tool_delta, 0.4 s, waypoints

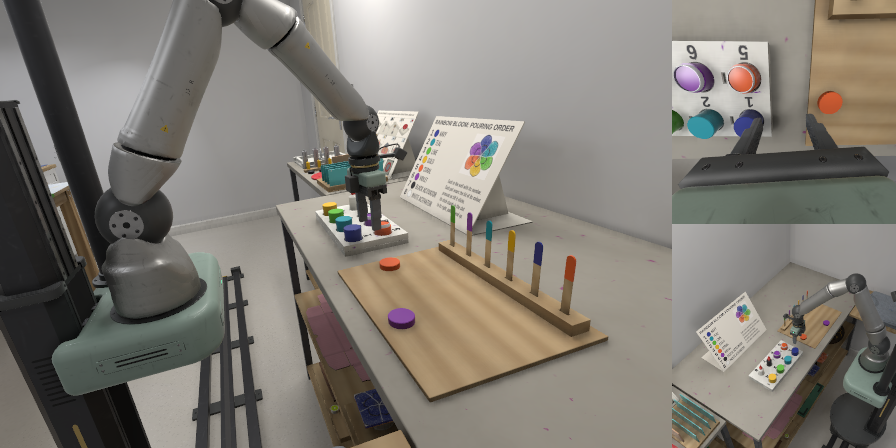R 46 293 833, 0 100 0, 35 0 -94, 62. Base. Camera 383, -4 33 94, 99 11 0

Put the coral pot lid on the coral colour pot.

R500587524500500500500 B500500500
